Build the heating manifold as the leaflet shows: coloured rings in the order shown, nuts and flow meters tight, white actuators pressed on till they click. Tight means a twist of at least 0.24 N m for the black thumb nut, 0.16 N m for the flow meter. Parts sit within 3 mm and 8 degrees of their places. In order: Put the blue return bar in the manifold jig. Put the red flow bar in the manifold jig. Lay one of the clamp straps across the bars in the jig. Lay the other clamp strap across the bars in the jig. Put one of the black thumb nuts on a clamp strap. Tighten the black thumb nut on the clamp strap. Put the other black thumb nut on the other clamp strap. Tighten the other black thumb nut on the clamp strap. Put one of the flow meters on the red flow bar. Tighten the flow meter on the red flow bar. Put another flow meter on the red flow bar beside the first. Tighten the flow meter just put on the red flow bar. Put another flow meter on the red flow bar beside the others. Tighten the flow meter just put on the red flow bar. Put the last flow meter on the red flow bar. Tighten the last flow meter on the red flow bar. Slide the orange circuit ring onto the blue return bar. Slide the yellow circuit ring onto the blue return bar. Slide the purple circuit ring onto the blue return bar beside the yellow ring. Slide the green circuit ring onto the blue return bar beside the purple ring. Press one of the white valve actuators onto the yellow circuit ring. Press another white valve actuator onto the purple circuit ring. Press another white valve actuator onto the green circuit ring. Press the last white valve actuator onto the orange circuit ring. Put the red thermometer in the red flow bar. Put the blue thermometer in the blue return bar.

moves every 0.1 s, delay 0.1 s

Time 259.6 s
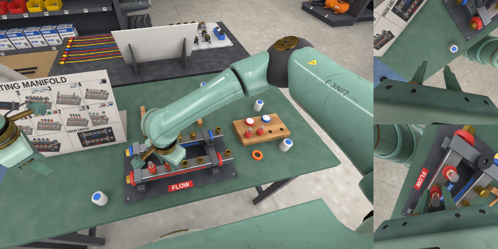C553 R483638304500600500416500555040e548551319 L407609293500600500574500433042e364545234

R500499500500455500500e504507500
R500499500500445500500
R501500499500445500500
R501500499501445500500
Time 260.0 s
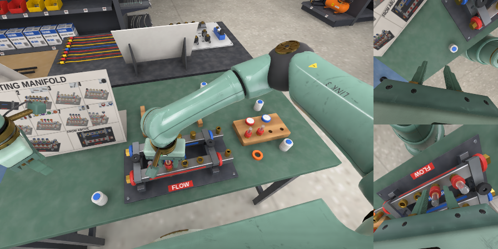C553 R483637304500600500400500492038e550553318 L407608293500600500574500433042e364545234

R500500500501444500500
R500500500500444499500
R500500500500444499500
R500499499500444500500
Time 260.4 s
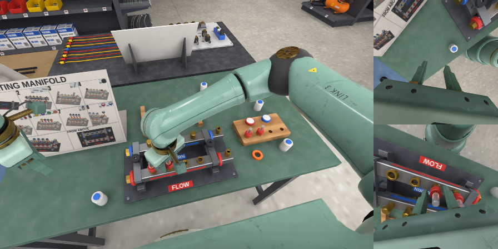C553 R484637304500600500438500422038e551555318 L407608293500600500574500433042e364545234

R500500499500444500500
R500500499500443499500
R500500500500443499500
R500499500500444500500
